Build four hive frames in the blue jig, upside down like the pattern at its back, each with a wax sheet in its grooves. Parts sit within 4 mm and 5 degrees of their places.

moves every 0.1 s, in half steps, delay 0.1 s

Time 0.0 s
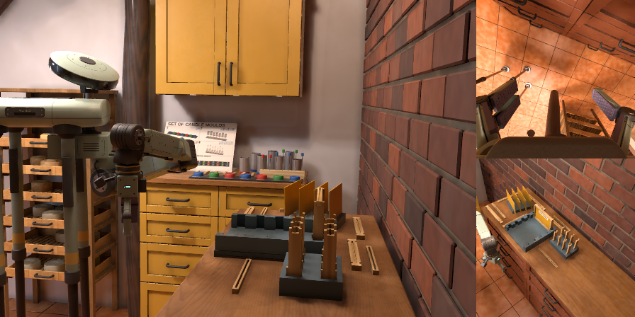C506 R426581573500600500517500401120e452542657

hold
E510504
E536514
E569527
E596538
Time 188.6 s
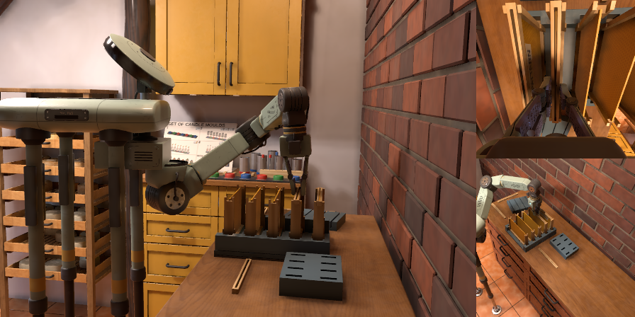C506 R540555591509600498402509517013e510524674

hold
hold
hold
hold
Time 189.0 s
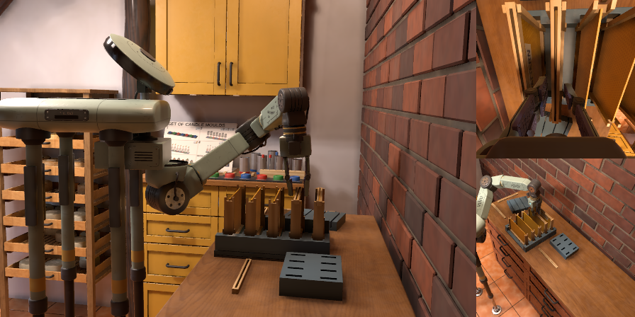C506 R540556591509600498402509517031e510524674

R502492510500504500500
R505480528500512500500
R511472555500524502500
R522472582500538502500e491530546
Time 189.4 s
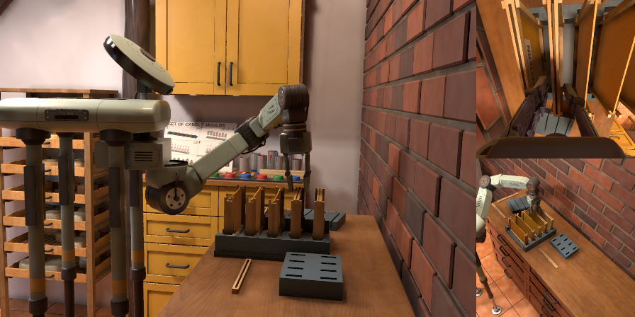C506 R541553595509600498403509524031e509524676

R528482597502546502500e492544552
R529494605503552504500e479532556
R529508605503552504500e463516559
R530522609502550502500e453512560
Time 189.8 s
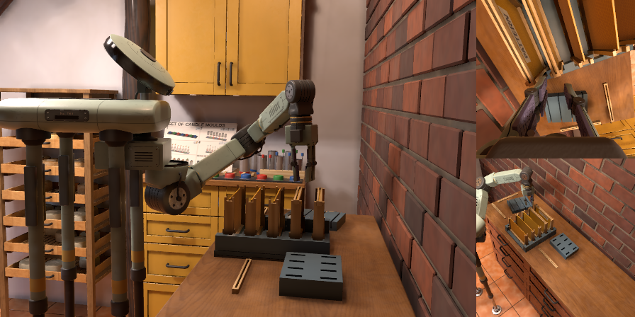C506 R547550617506600496418507556031e506531687

R529536605502548502500e453512557
R529546603504546501500e456518552
R527552603504546501500e457516546
R527554603504546501500e456516542
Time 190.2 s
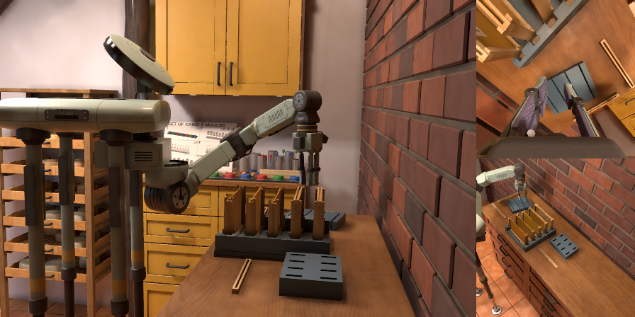C506 R553558640503600496443505582031e496535700

R528554605504546501500e460516537
R527550603502546500500e464514530
R527546601502548500500e468514526
R528544607504550499500e479522522
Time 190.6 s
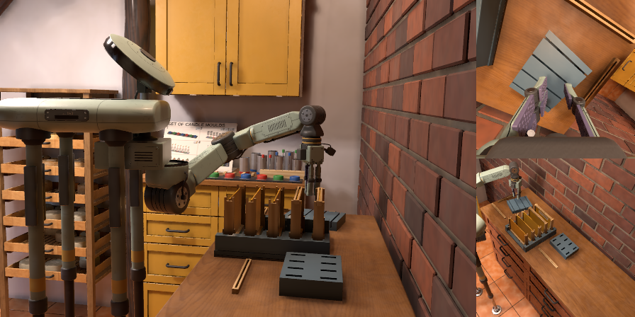C506 R559570663500600497475503597031e487538708

R527540599504548499500e483516517
R526538593504544499500e484504511
R519534576504534499500
R512528551504522497500
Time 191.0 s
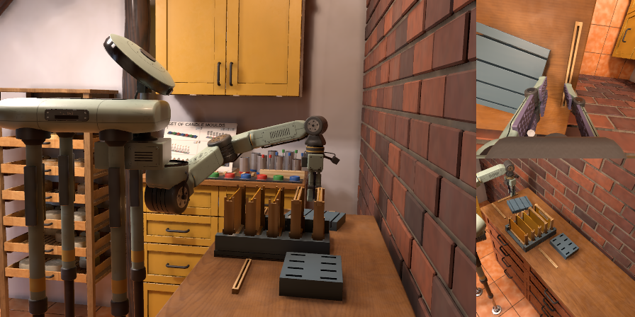C506 R565579684499600499508501600031e483542712

R509518527502512498500
R504506510
hold
R500500498502500500500
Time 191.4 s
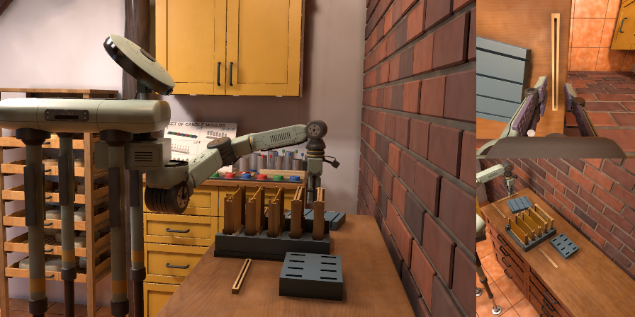C506 R566582690500600499516501599031e482544713

hold
R500512498
R502534500
R502546500
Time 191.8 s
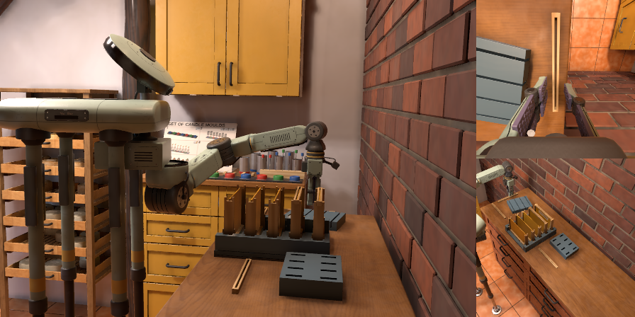C506 R566584689500600500516500599031e482544713

R500540500
R500524500
hold
hold
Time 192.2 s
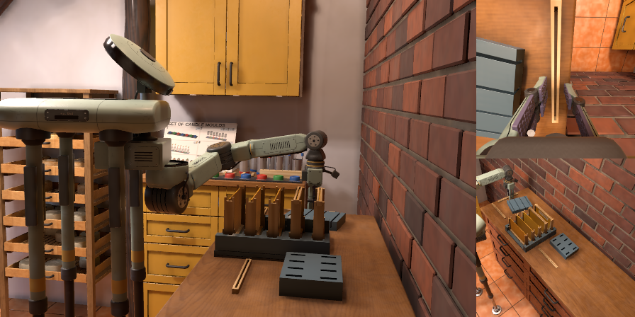C506 R567591689500600500516500599031e482548715

R500500500500500500470
hold
hold
hold
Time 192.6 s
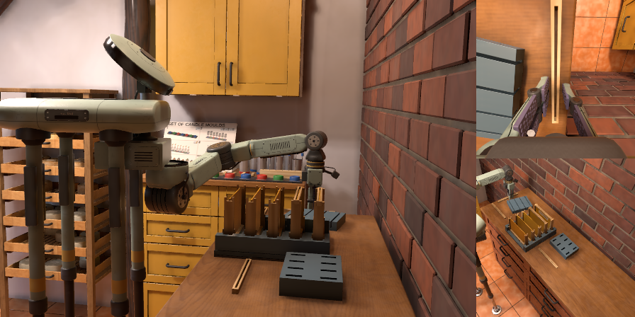C506 R567591689500600500516500599020e482548715

hold
hold
hold
hold
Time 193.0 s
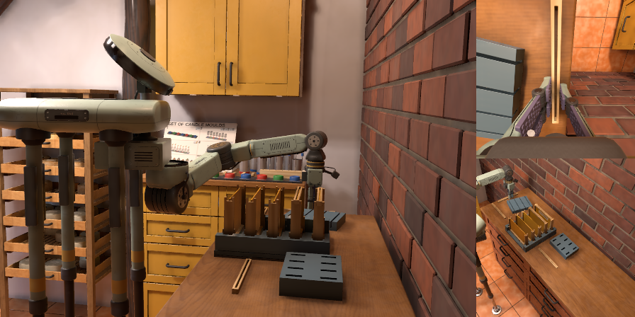C506 R567591689500600500516500599013e482548715

R500496500
R500480500
R500464500
R500454498
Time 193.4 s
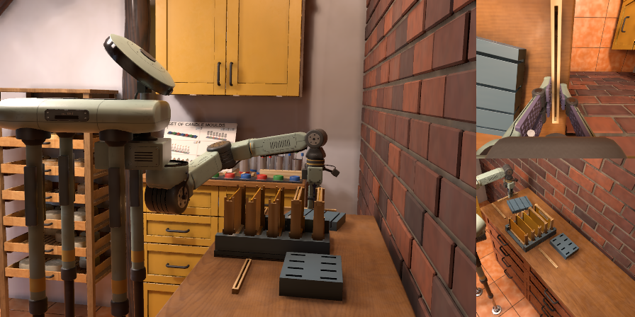C506 R566588689500600500516500599013e482548715

R500454500
R500470500
hold
R500500500
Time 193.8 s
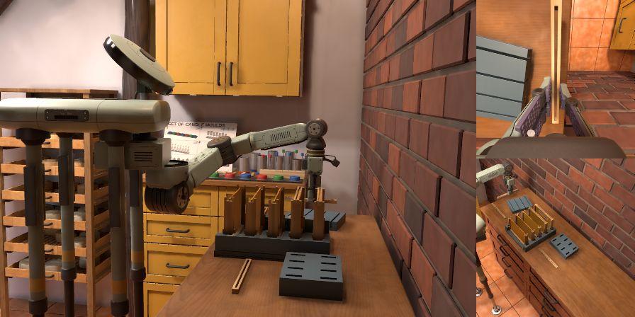C506 R566581689500600500516500599013e482543713

hold
R497498496500502500500
R493488483500508500500
R488476463500516500500
R477462437500530500500
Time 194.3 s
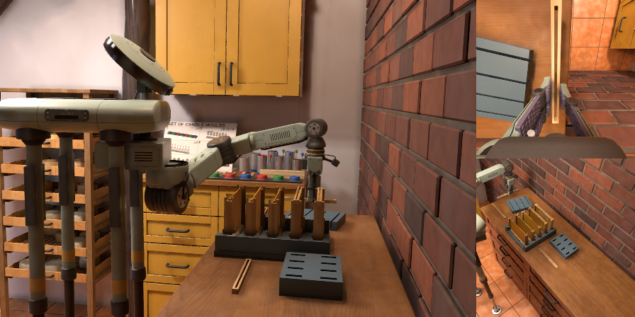C506 R566580688500600500519500598013e482543713

R470454416500540502500
R467450410500542502500
R466446404498544500500
R466446402498546500500
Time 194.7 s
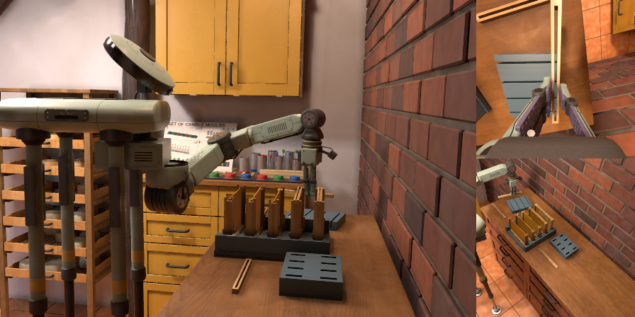C506 R560570671500600501544499590013e484538710

R464448405498544502500
R464452405498542502500
R463452399500544502500
R463456397500544500500
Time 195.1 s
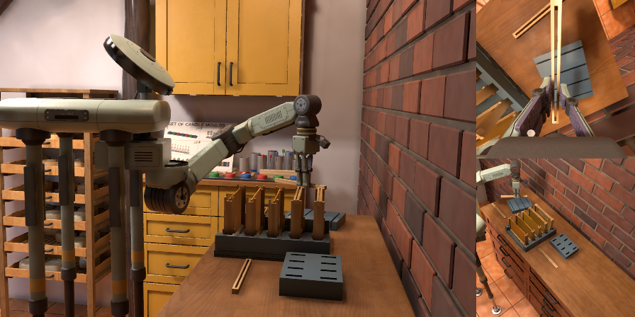C506 R552559650500600500572500570013e489532704

R461464397498542500500
R458470395498542502500
R458476393500542502500
R456486394500542500500
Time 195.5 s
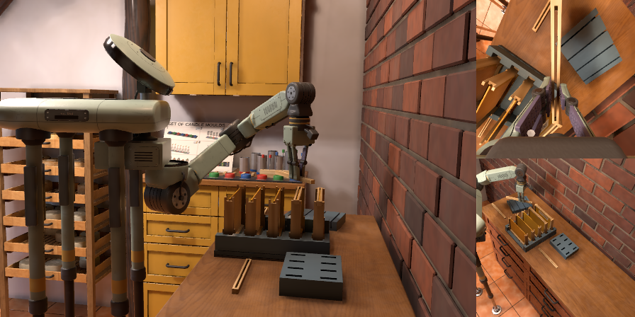C506 R543550627500600500591500542013e497527694

R456494396498544500500
R456498394498544500500
R456504394498542500500
R460510403498538500500
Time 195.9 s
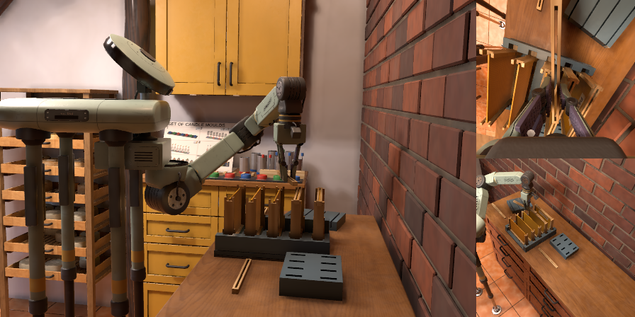C506 R533548603500600501599500510013e506524681

R464512415498534500500
R474514439498524500500
R484516462498512500500
R493510481
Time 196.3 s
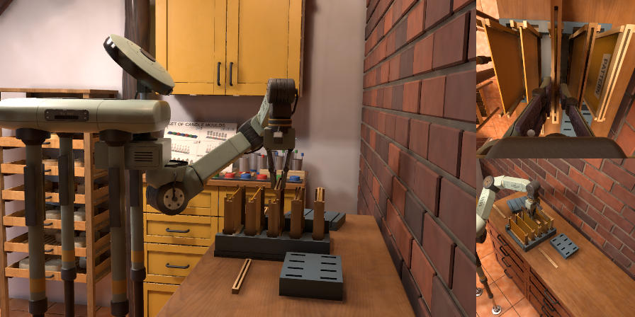C506 R525551585500600501599500485013e512523668

R499502496500502500500
hold
hold
hold
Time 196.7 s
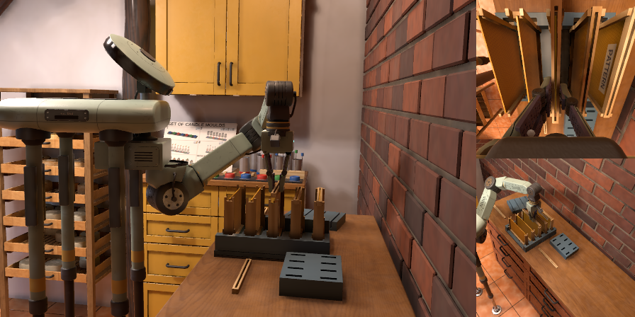C506 R524552583500600500598500483013e513523666

R500502500
R500504500
R500506500
R500510500
R500510500
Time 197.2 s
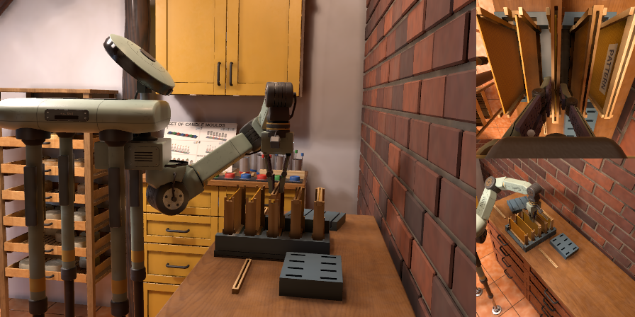C506 R524553583500600500599500483013e513524666

R500510500
R500512500
R500510500
R500506500
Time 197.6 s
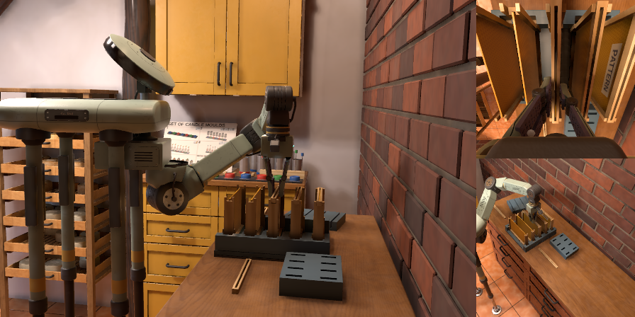C506 R524555583500600500599500483013e514525667

hold
hold
R500502500500500500517
hold
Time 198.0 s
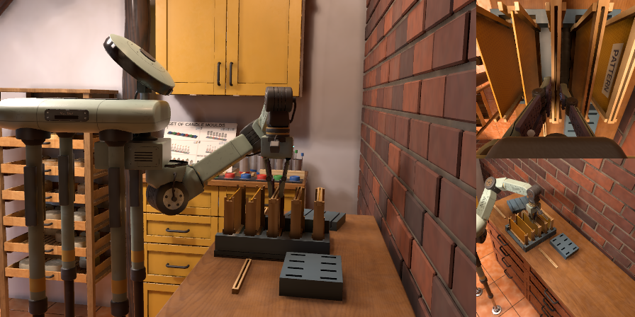C506 R524556583500600500599500483013e514525667

hold
hold
hold
hold
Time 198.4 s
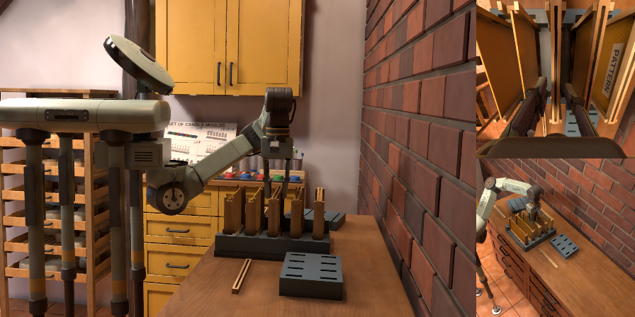C506 R524556583500600500599500483030e514525667

R504494512
R507486529
R505478556
R500472583
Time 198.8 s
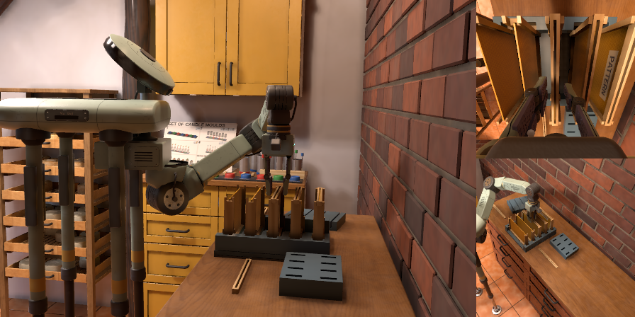C506 R525554587500600500599500483030e513525669

R495474604
R491482615
R489494617e451528585
R491510615e437524585
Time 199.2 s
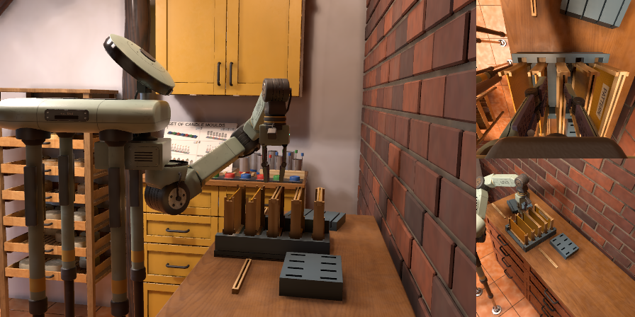C506 R524549610501600499599499483030e505529686

R492526611e413512587
R491542607e390498583
R491558605e391512577
R492566599e401524563
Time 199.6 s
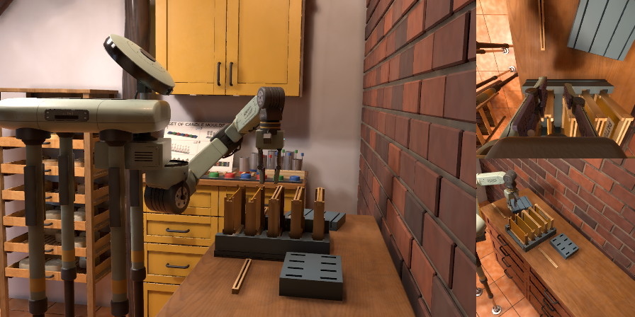C506 R522556635501600499599499483030e487533705

R493570594e401524553
R491570593e404526544
R488570589e404520534
R490562577e423524525
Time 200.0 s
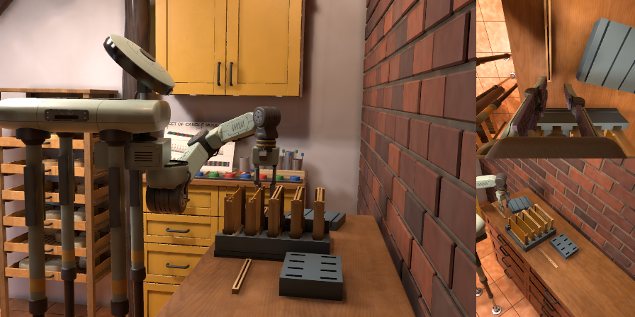C506 R520572655500600499599500483030e465539718

R492548562e442522516
R495532543e454502506
R496516525e469486497
Re484490499
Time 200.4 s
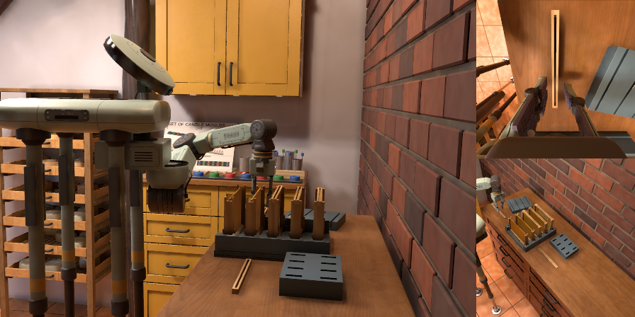C506 R519581668500600500599500483030e450542722

R500502502
hold
hold
R500524500
R502546500
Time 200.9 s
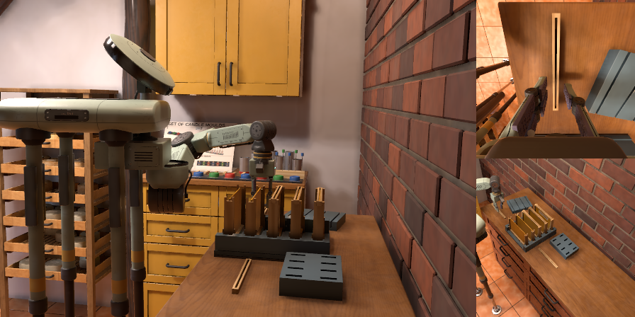C506 R519582668500600500599500483030e448541722

R502546500
R500530500
R500516500
hold
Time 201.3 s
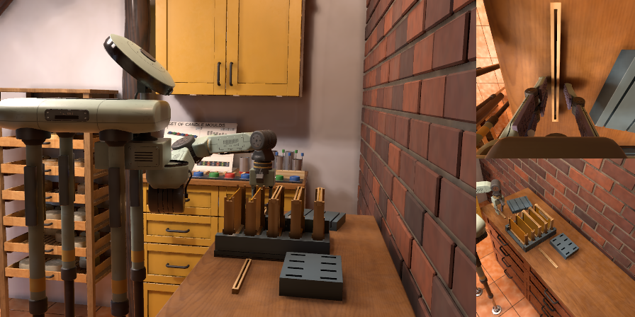C506 R519591668500600500599500483030e449545723

R500500500
R500498500500500500470
hold
R500500500
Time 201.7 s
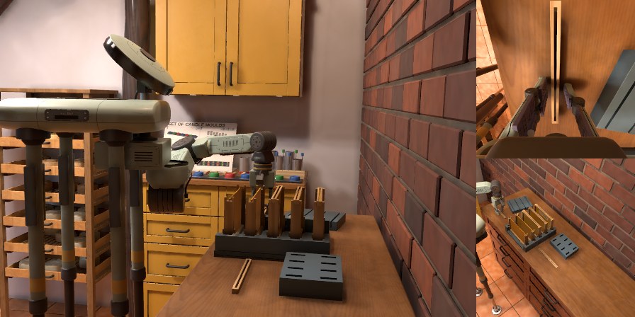C506 R519591668500600500599500483029e449545723

hold
hold
hold
hold
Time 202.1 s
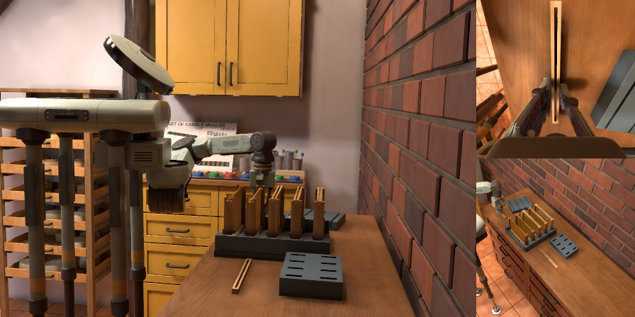C506 R519591668500600500599500483014e449545723

hold
R500498500
R500482500
R500464500
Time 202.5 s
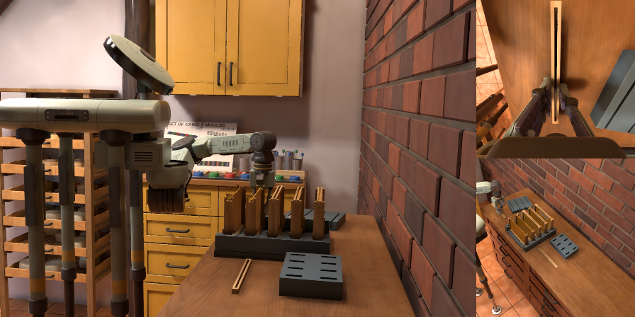C506 R519591668500600500599500483013e449545723

R500454500
R500454500
R500472500
R500490500
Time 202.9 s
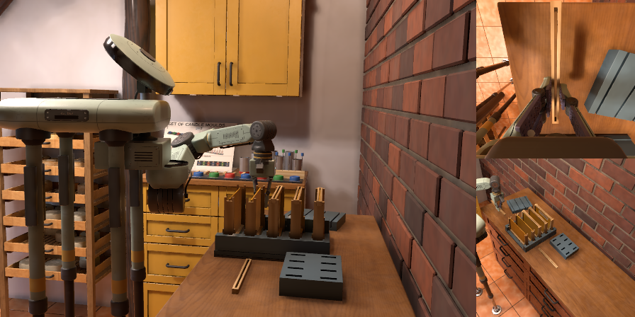C506 R519581668501600500599499483013e449542722

hold
hold
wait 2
R500484486
R497464468
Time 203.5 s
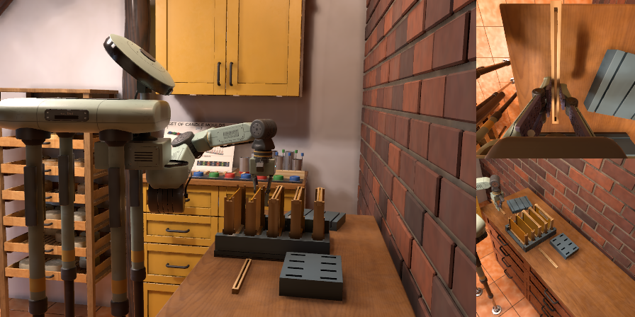C506 R519580668500600500599500483013e449541722

R495442448
R495426434e548458474
R496416426e566468473
R495412422e578472469
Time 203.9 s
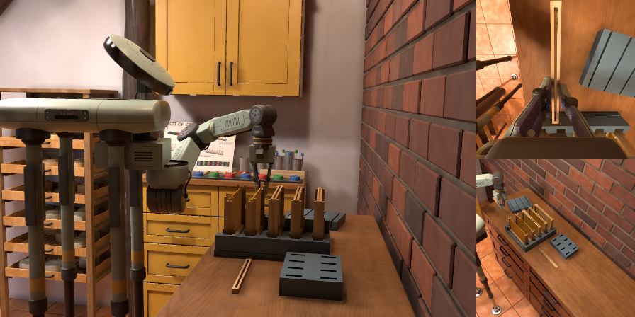C506 R518566656501600500599499483013e455533718

R492420414e576466459
R491430406e577462451
R489452398e568456444
R488474390e559452438
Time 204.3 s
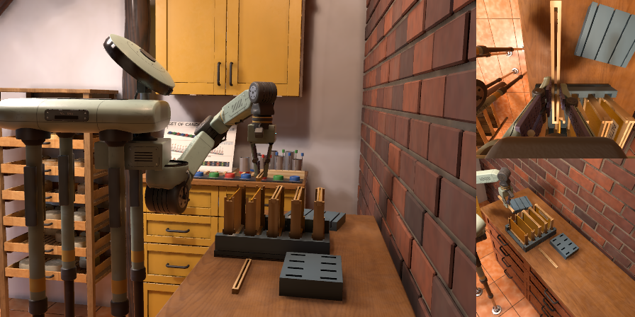C506 R516549636500600500599500483013e472525709

R487492385e582478434
R486500381e606502428
R488506380e604508418
R487508385e594508409
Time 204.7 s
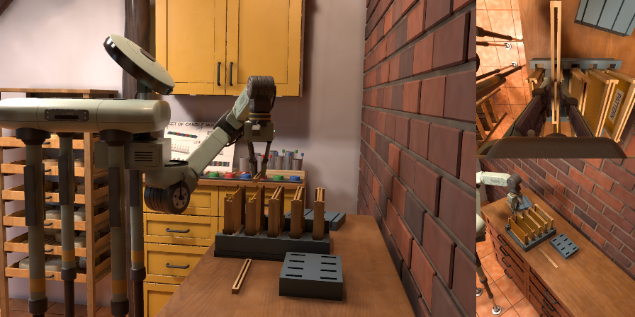C506 R513547610500600501599500483013e490519694

R487512397e585514411
R491516410e566514420
R495518434e537506443
R495516460498498500500
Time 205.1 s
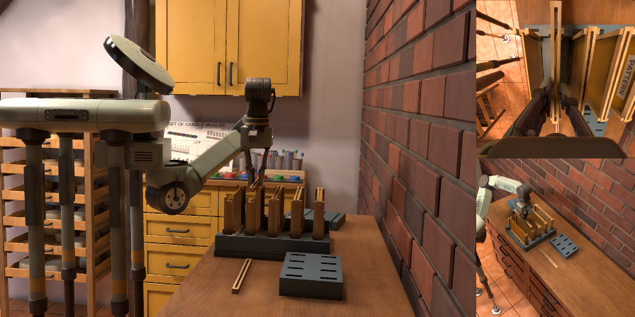C506 R510550589500600501599500483013e508521674

R497510480
hold
hold
hold
hold
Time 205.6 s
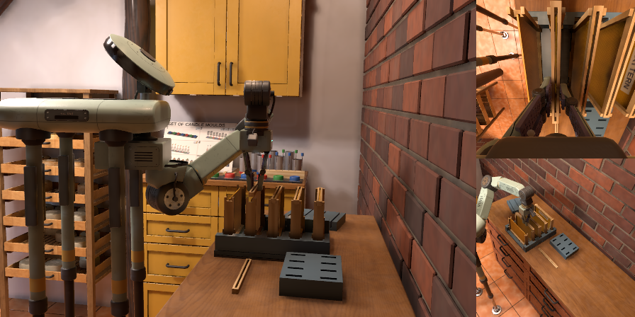C506 R510552585500600500599500484013e510521670

R500502502
R502504502500502500500
R502506500
R500510500
R500510500
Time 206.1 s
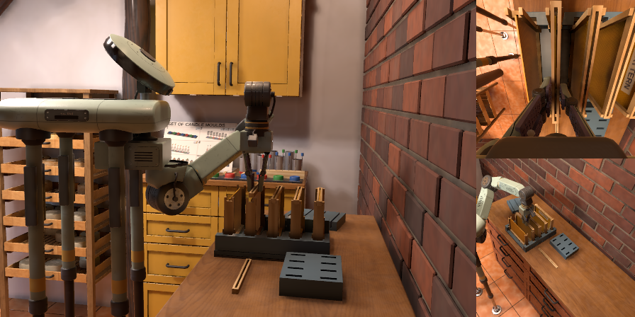C506 R510553585500600500598500483013e510522670

R500510500
R500510500
R500510500
R500506500
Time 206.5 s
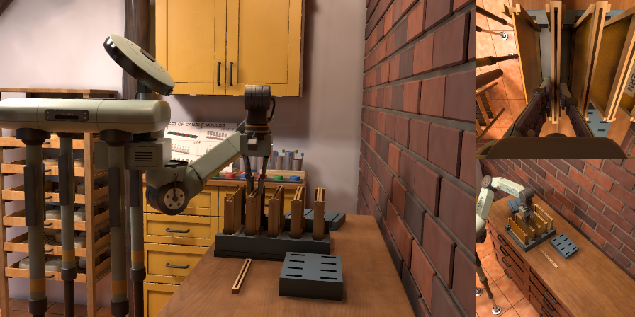C506 R510555585500600500599500483013e510522671

hold
hold
R500502500500500500517
hold
hold
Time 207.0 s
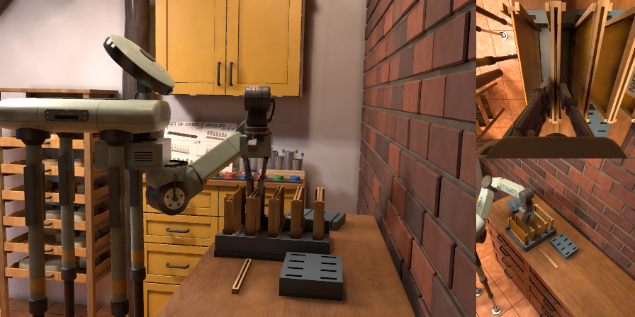C506 R510555585500600500599500483014e510523671

hold
hold
hold
R500490500
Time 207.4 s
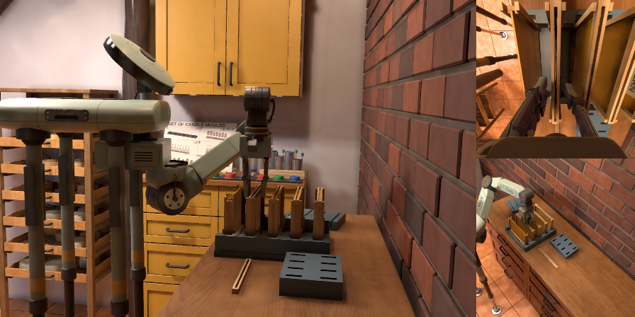C506 R510556585500600500599500483030e510523671

R500472500
R500464500
R500464500
R500474500
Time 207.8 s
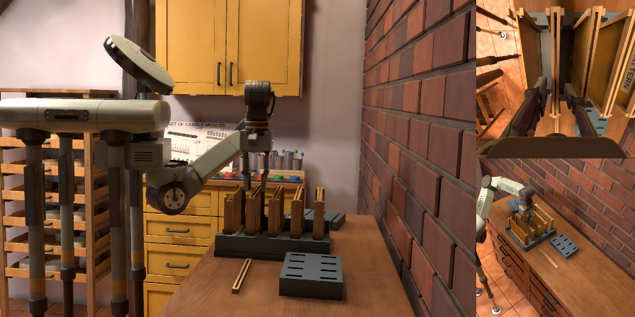C506 R510551585500600500599500483030e510521670

hold
hold
hold
hold
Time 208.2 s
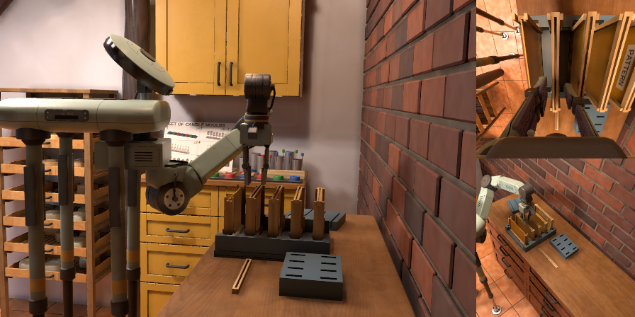C506 R510548585500600500599500483030e509520669

B499500500
B493501500
B481504500
B467506500
B455508500
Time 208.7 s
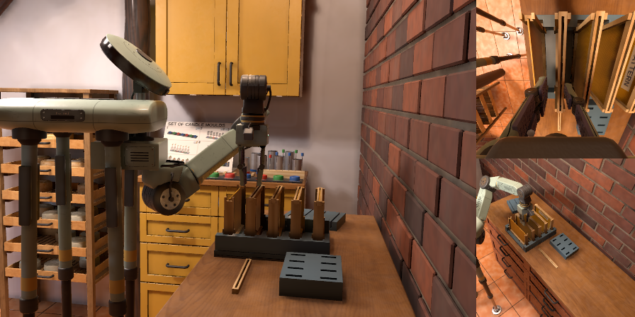C506 R505548586500600500599500483030e505520670

B446510500
B443511499
B441511499
B442511500
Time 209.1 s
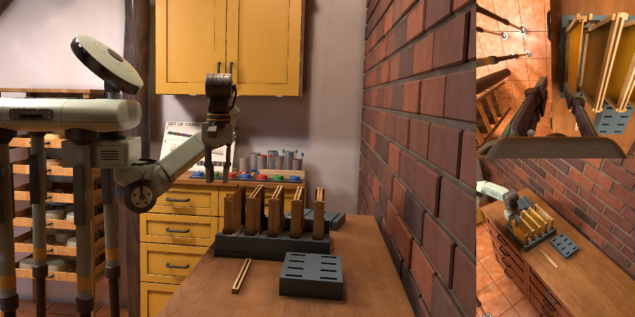C506 R481548590500600500598500483030e483520674

B449510500
B458508500
B468506500
B481503500
